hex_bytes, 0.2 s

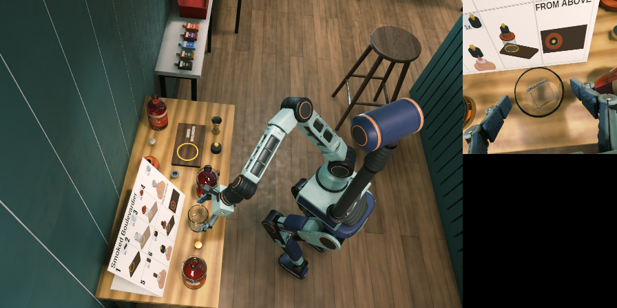R -16 1393 613, -52 85 -1, -3 -1 100, 108. Base. Camera 2330, 6 84 54, 100 -7 0

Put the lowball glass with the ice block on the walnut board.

7E47FC8CE80080080037B800800800
